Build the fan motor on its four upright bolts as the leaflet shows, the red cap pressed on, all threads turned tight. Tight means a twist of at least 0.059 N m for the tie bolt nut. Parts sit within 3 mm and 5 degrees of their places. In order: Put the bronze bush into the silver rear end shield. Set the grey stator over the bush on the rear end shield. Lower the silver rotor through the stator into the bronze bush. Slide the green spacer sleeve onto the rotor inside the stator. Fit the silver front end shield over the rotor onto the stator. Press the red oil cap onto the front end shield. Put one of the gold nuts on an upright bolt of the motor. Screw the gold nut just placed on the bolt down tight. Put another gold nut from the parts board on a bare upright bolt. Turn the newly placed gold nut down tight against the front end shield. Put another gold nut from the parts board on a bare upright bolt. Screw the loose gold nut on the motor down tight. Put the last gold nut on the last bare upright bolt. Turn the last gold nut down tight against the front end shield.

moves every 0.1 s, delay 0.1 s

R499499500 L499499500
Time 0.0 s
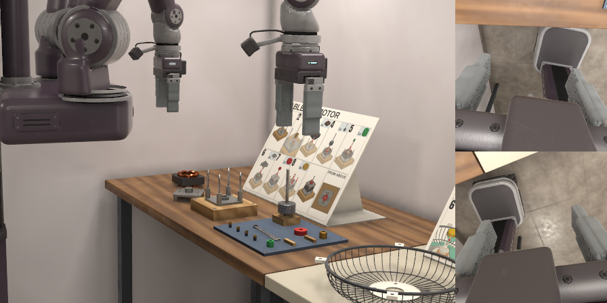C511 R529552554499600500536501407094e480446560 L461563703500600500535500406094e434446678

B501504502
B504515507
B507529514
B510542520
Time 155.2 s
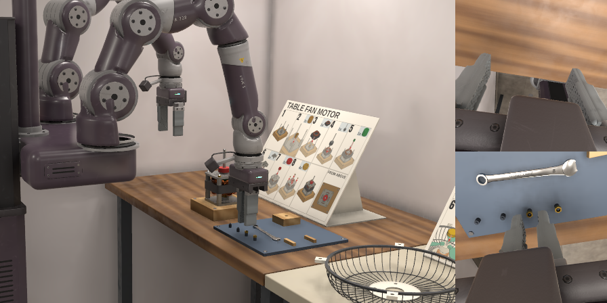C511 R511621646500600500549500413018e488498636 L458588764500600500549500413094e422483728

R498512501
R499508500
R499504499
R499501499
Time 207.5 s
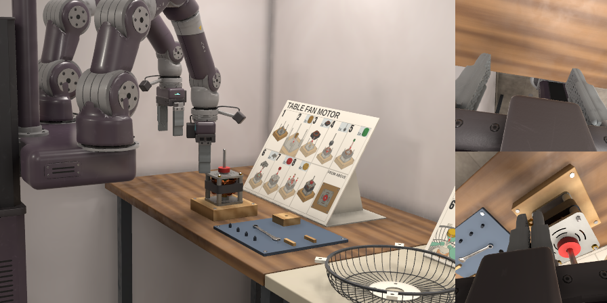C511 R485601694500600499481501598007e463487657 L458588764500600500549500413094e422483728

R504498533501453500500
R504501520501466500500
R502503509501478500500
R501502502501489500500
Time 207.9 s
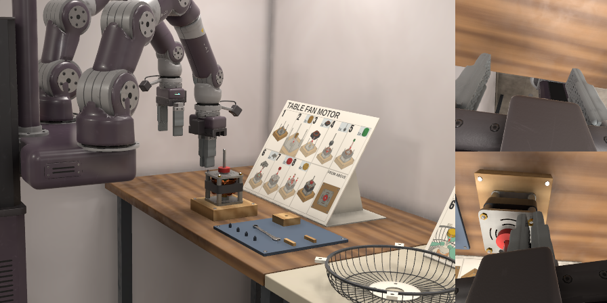C511 R486601706500600499428501569007e464492664 L458588764500600500549500413094e421483728

hold
hold
hold
R500501499
R500503499
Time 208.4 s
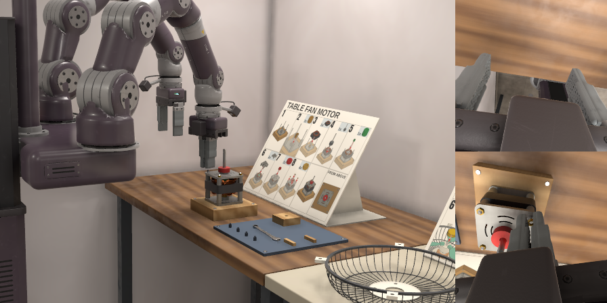C511 R487601706500600499424500565007e464493664 L458588764500600500549500413094e421483728

R500503499
R500503499
R500503498
R500503499
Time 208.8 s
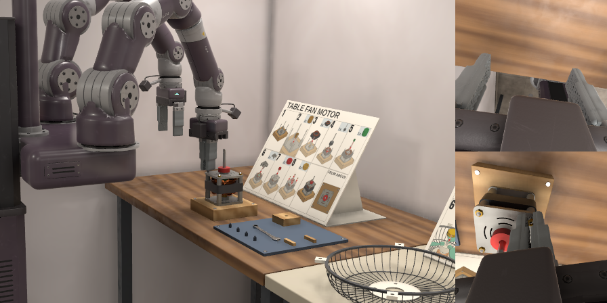C511 R487603706500600499424501565007e464494665 L458588764500600500549500413094e421483728

R499502499
hold
hold
R499502499500523500500
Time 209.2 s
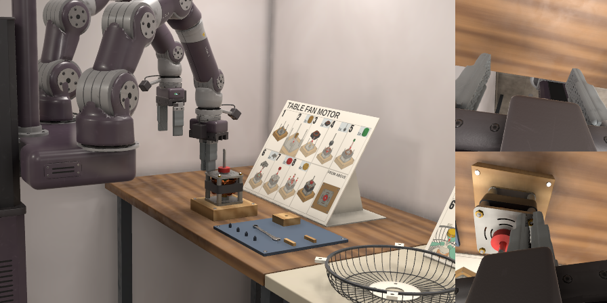C511 R487603706500600500424500565007e465494665 L458588764500600500549500413094e422483728

R499502499500547500500
R499502499500555500500
R499502499500556500500
R499502500501556500500
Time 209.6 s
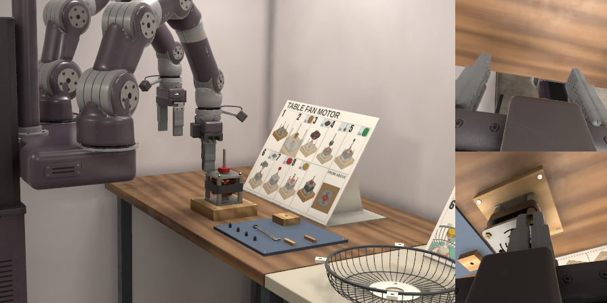C511 R487603706500600499469501595007e465494665 L458588764500600500549500413094e422483728

R499502500501556501500
R499502500501556501500
R499501500500556500500
R499501500500557500500
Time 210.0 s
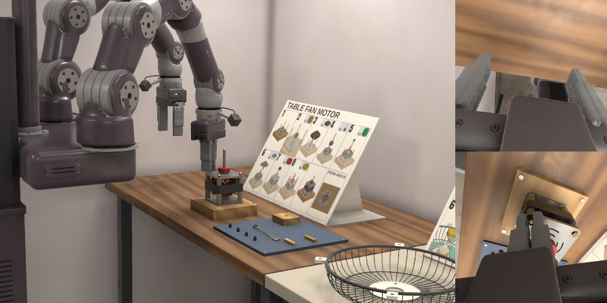C511 R487603706500600500558500581007e465494665 L458588764500600500549500413094e422483728

R499501500501556500500
R499501500501557500500
R499501500501557500500
R499501500501557501500
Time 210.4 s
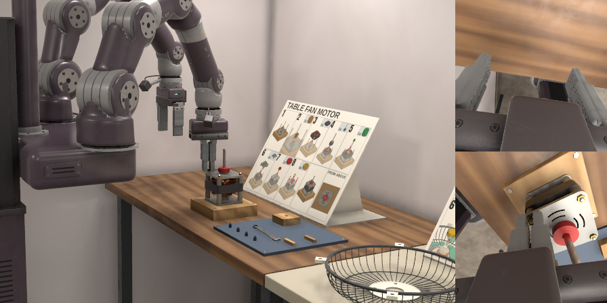C511 R487603706500600499599500511007e464494665 L458588764500600500549500413094e422483728

R499501500501557501500
R500501500501556500500
R500501500501557500500
R500501500501557500500
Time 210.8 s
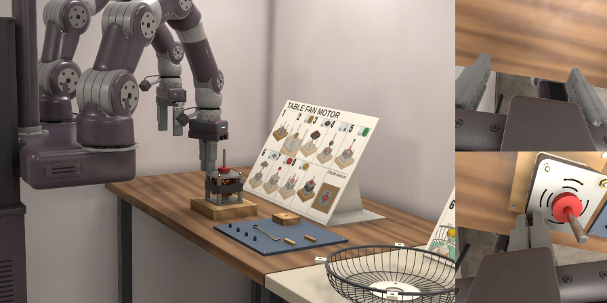C511 R487603706500600499581500442007e465494665 L458588764500600500549500413094e422483728

R500501500500557500500
R500501500500556500500
R500501500501556500500
R500501500501557500500
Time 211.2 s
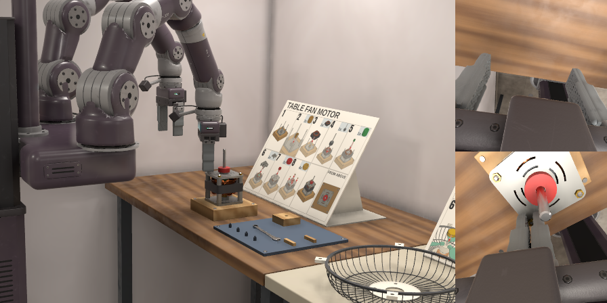C511 R487603706500600499500499400007e465494665 L458588764500600500549500413094e422483728

R500501500501556500500
R500501499501556500500
R500501499501556500500
R500501499500556500500
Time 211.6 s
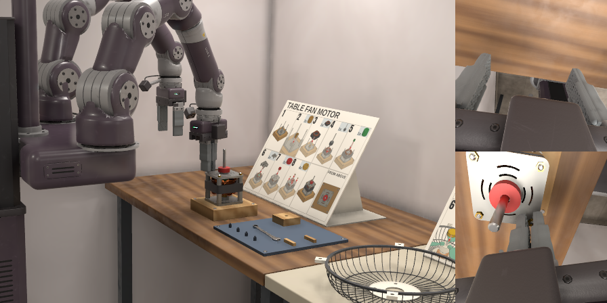C511 R487603706499600500426499433007e465494665 L458588764500600500549500413094e422483728

R500501499500557500500
R500500499500557500500
R500500499500553499500
R500500499500533499500
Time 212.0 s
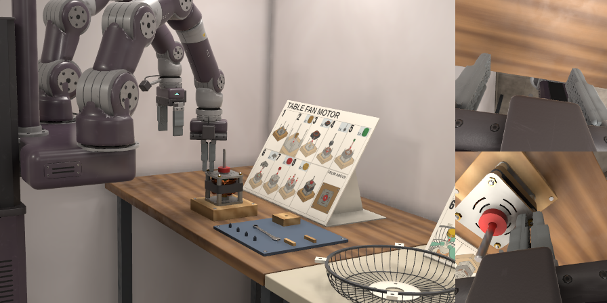C511 R487603706499600499400499500007e465494665 L458588764500600500549500413094e422483728

hold
hold
R499500499501500500500
hold
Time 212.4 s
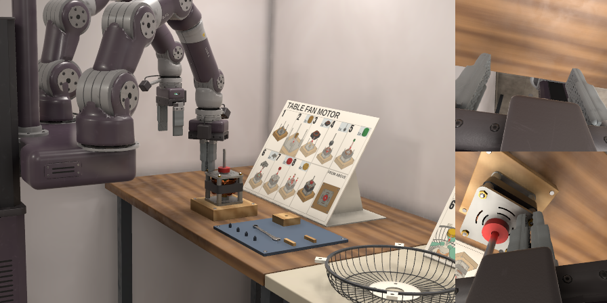C511 R487603706500600499404500529007e465494665 L458588764500600500549500413094e421483728

hold
R499500499500475500510
R499500499500450500506
R500500499500440500500
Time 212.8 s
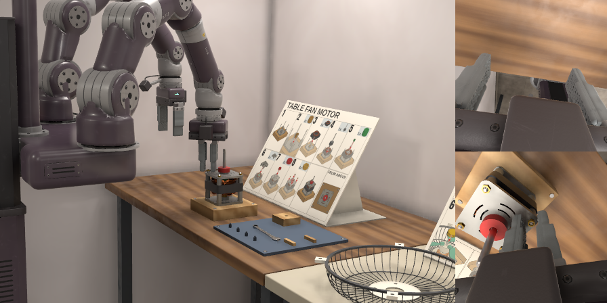C511 R487604706500600500401500515017e465494665 L458588764500600500549500413094e421483728

R500500499500441500500
R500499499500441500500
R499499499500440500500
R500499499500441500500
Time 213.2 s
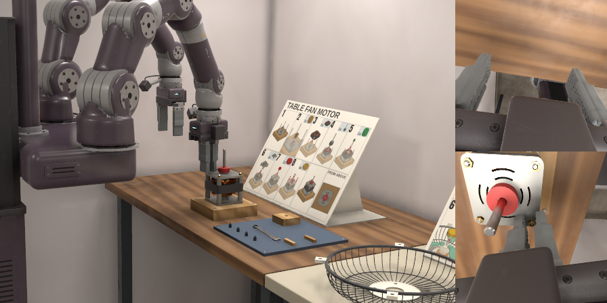C511 R487604706500600500427499432013e465494665 L458588764500600500549500413094e421483728

R500500499500439500500
R500500499500440500500
R499499498500441499500
R499499498500440499500
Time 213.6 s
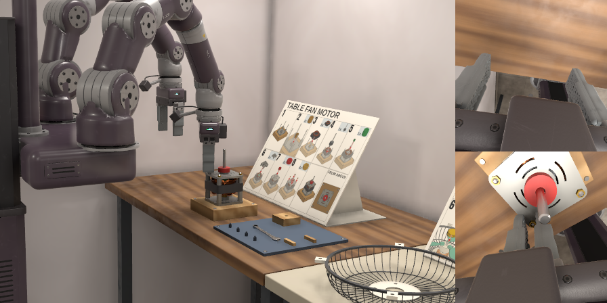C511 R487604706500600500507500400013e465495665 L458588764500600500549500413094e421483728

R499499499500440500500
R500499499499440500500
R500500499499441500500
R500500499500441500500
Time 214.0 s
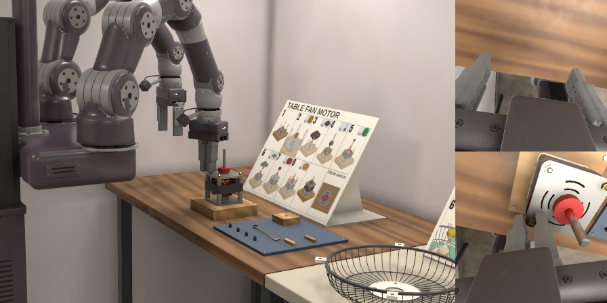C511 R487604706500600499583500444013e465494665 L458588764500600500549500413094e421483728

R500499499500441500500
R499499498500439500500
R499500498500440500500
R500500499500440500500
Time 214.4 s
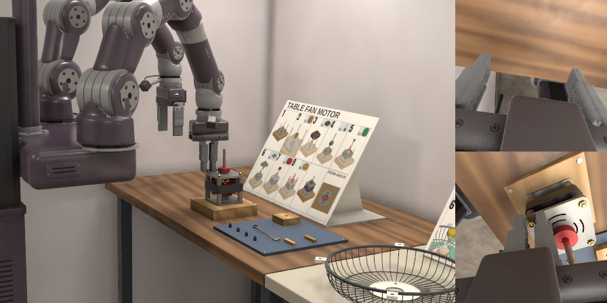C511 R487604706499600499592501540013e465495665 L458588764500600500549500413094e421483728

R500499499500440499500
R500499499500440499500
R499499499500440500500
R499499499500440500500
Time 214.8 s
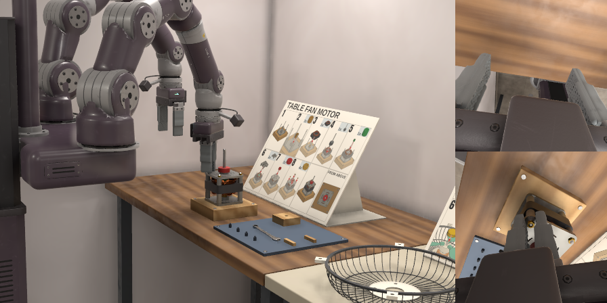C511 R487604706500600499526501596013e465495665 L458588764500600500549500413094e421483728

R500500499500448500487
R500500499500490500500
R500499500501535500500
R500499500501557500500
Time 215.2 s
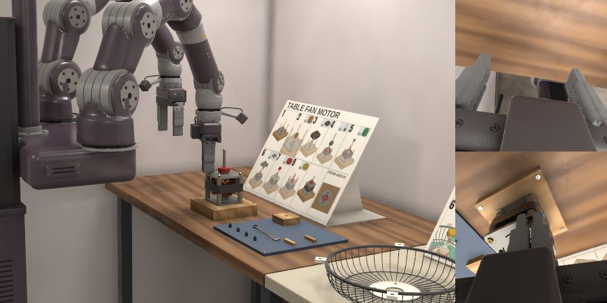C511 R487604706500600499478501598007e465495666 L458588764500600500549500413094e421483728

R500499500500560500500
R500499500500560500500
R500499500501560500500
R500499500501560500500
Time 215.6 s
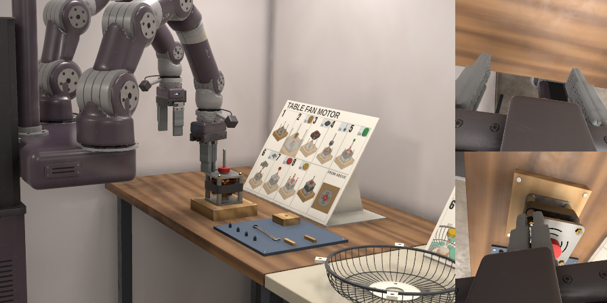C511 R487604706500600499560501580007e465495666 L458588764500600500549500413094e421483728

R500499500500560500500
R500499499500560500500
R500499500501560500500
R500499500501560500500
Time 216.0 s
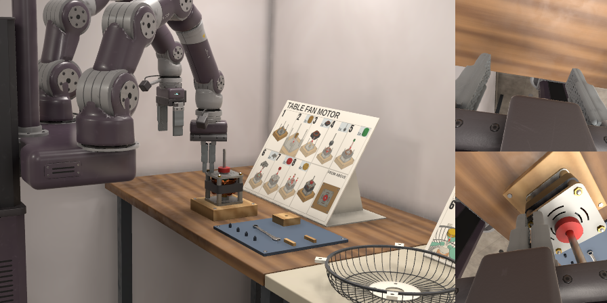C511 R487604706500600499600500502007e465495666 L458588764500600500549500413094e421483728

R500499500501559500500
R500499500500560500500
R500499500500560500500
R499499500501560500500
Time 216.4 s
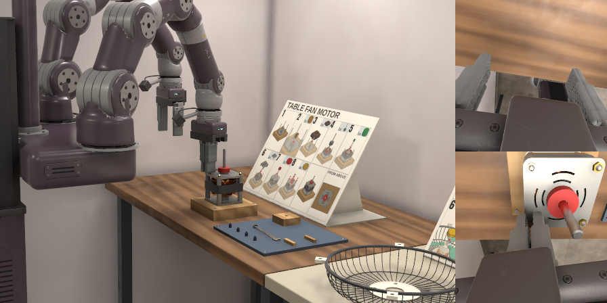C511 R487604706500600499555499417007e465495666 L458588764500600500549500413094e421483728

R499499500501560499500
R499499500501560500500
R499499500501559500500
R499499500501559500500
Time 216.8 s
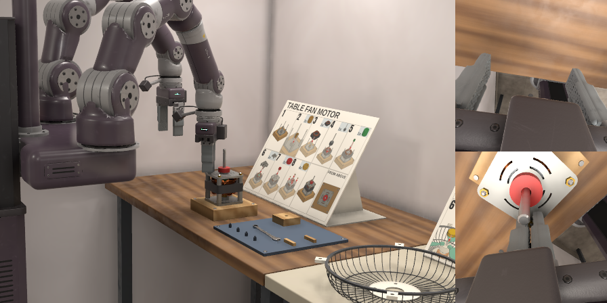C511 R487604706500600499469499405007e465495666 L458588764500600500549500413094e421483728

R500499500501560500500
R500499500501560500500
R500499500500560500500
R500499500500559500500
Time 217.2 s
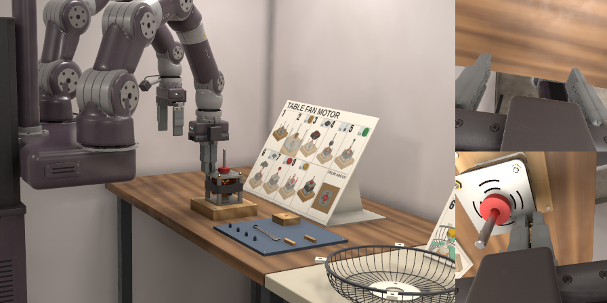C511 R487604706500600499406499465007e465495665 L458588764500600500549500413094e421483728

R500499500501556500500
R500499500501535499500
R500499500500513499500
hold
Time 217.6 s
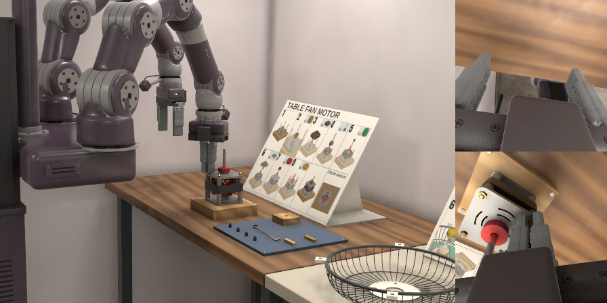C511 R487604706500600499404500528007e465495666 L458588764500600500549500413094e421483728

R500499500501500500500
hold
hold
R500499500500474500510
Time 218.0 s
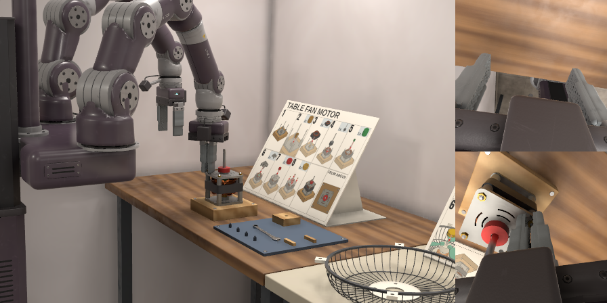C511 R487604706499600499404500529007e465495665 L458588764500600500549500413094e421483728

R500499500500449500506
R499499499500441499500
R499499498500441499500
R499499498500439500500
